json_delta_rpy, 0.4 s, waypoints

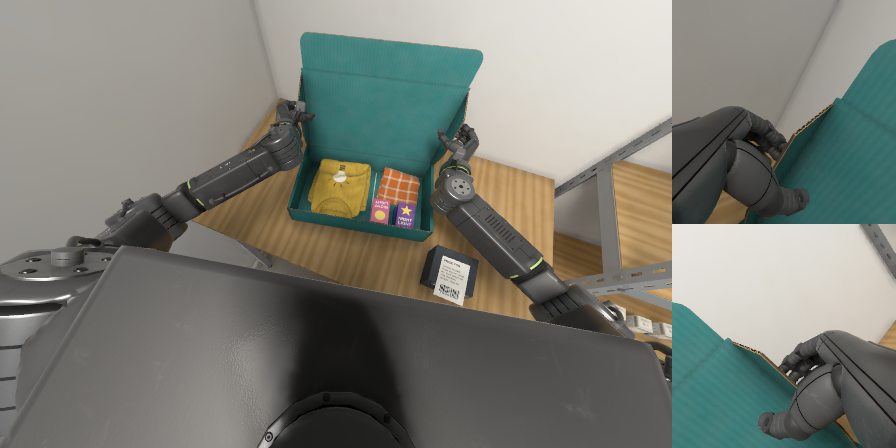R 608 -197 1064, 89 46 -9, 46 -89 -1, 39, tips 12 14 105, 18 65 105, 3 64 105, -11 66 102, -23 67 91. L 608 188 1066, 80 -42 -42, -46 -89 0, 37, tips 12 -14 104, 17 -62 105, 4 -65 105, -10 -66 103, -23 -68 92. Base. Camera 112 11 1490, 40 7 -91, 18 -98 0

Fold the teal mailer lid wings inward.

{"right": {"position": {"x": -1.1, "y": -4.4, "z": 0.2}, "rotation": {"roll": 0.0, "pitch": 0.0, "yaw": 0.1}, "grip": 0.49, "thumb": {"thumb_x": 0.1, "thumb_y": -0.1, "thumb_z": 0.0}, "index": {"index_x": -0.1, "index_y": 0.3, "index_z": 0.0}, "middle": {"middle_x": 0.7, "middle_y": 1.3, "middle_z": -0.9}, "ring": {"ring_x": 0.0, "ring_y": 0.5, "ring_z": 0.0}, "little": {"little_x": 0.0, "little_y": 0.7, "little_z": 0.0}}, "left": {"position": {"x": -0.6, "y": 3.7, "z": -0.8}, "rotation": {"roll": 0.0, "pitch": 0.0, "yaw": -0.2}, "grip": 0.49, "thumb": {"thumb_x": 0.1, "thumb_y": 0.3, "thumb_z": 0.0}, "index": {"index_x": 0.1, "index_y": -3.6, "index_z": 0.5}, "middle": {"middle_x": 0.0, "middle_y": -0.4, "middle_z": 0.0}, "ring": {"ring_x": 0.1, "ring_y": 0.5, "ring_z": 0.0}, "little": {"little_x": 0.0, "little_y": -0.7, "little_z": 0.0}}, "base": {"forward": -0.2, "left": 0.1, "turn_left": 0.0}}
